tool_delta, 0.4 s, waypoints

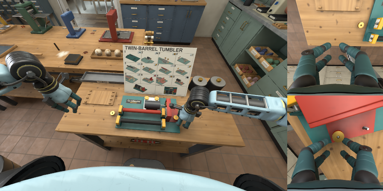R 209 545 223, 0 100 1, 34 -1 94, 31, tips 19 -22 131, 19 25 132, -19 22 131, -19 -22 131. L -317 406 228, 0 100 0, 100 0 -7, 18, tips 18 17 131, 19 -17 131, -19 -17 131, -19 18 131. Base. Camera 581, 0 81 58, 100 0 0

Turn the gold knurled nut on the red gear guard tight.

R529511500500500500496t500500500i500497499m500500500r500500500 L500500500500500500499t500500500i500501500m500501500r500499500 B500500500
